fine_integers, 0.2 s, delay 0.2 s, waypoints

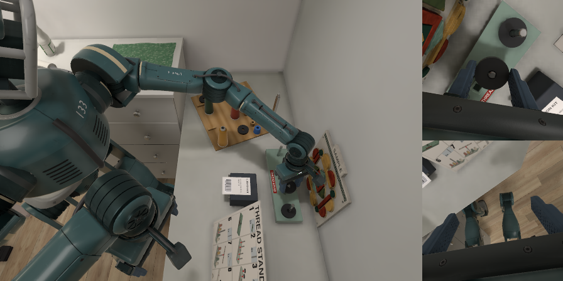R 399 -99 374, 0 0 -100, 0 -100 0, 110. L 641 261 96, 12 -12 -99, -70 -71 0, 49. Base. Camera 553 -143 858, -26 51 -82, 91 41 -4
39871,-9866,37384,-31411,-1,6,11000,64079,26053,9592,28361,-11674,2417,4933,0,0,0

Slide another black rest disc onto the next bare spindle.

39861,-9857,37400,-31411,0,7,11000,64127,26013,6984,28369,-11677,2427,4408,5,24,0
